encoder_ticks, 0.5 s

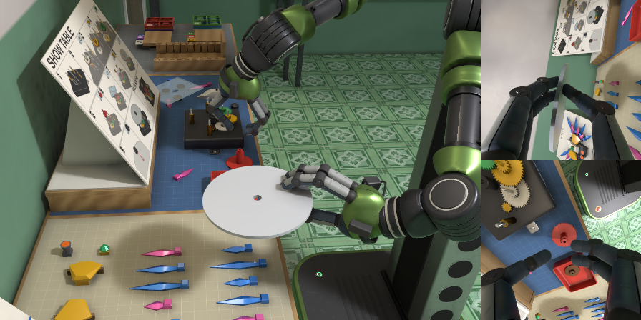R joints -41 2 79 -39 -67 -104, 436 4 82, 0 0 -100, -92 40 -1, 26, tips 0 -22 129, 12 21 130, -12 21 130. L joints 66 -13 77 61 -80 -115, 384 336 177, 88 -45 17, 15 -8 -99, 0, tips 0 9 144, 12 -7 146, -12 -6 146. Torso joints 825. Base. Camera 528 928 625, -9 -83 -56, -100 9 2
1580,2072,2949,1600,1285,861,26,0,-22,129,12,21,130,-12,21,130,2803,1898,2923,2745,1136,744,0,0,9,144,12,-7,146,-12,-6,146,825,0,0,2048

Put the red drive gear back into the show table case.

1562,2117,2826,1569,1284,993,26,0,-22,129,12,21,130,-12,21,130,2804,1898,2923,2746,1135,742,0,0,-16,130,12,20,129,-12,17,132,825,0,0,2048
